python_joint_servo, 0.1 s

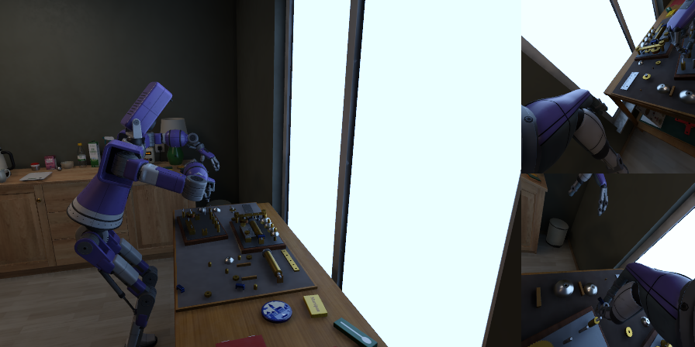R joints 97 23 -85 118 41 -72 54, 433 88 143, 4 2 -100, 74 67 4, 1, tips 15 35 124, 16 58 125, 7 45 63, -10 43 56. L joints 103 89 -78 96 106 -55 -28, 473 432 208, 1 0 -100, -87 50 0, 96, tips 15 12 123, 21 -106 124, 4 -106 125, -13 -107 122. Torso joints 427. Base. Camera 294 -1657 748, 24 93 -27, 97 -25 0
right.servo_j([1.689, 0.393, -1.483, 2.058, 0.714, -1.259, 0.951])
right.gripper.move(0.001)
right.move_thumb(0.015, 0.035, 0.124)
right.move_index(0.016, 0.058, 0.125)
right.move_middle(0.007, 0.045, 0.063)
right.move_ring(-0.010, 0.043, 0.056)
left.servo_j([1.794, 1.554, -1.353, 1.679, 1.853, -0.961, -0.495])
left.gripper.move(0.096)
left.move_thumb(0.015, 0.012, 0.123)
left.move_index(0.021, -0.106, 0.124)
left.move_middle(0.004, -0.106, 0.125)
left.move_ring(-0.013, -0.107, 0.122)
torso.move(0.427)
base.move(0.000, 0.000, 0.000)

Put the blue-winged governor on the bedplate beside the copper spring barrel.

right.servo_j([1.658, 0.445, -1.498, 2.134, 0.687, -1.261, 0.960])
right.gripper.move(0.000)
right.move_thumb(0.016, 0.046, 0.121)
right.move_index(0.018, 0.048, 0.121)
left.servo_j([1.795, 1.554, -1.353, 1.679, 1.851, -0.962, -0.494])
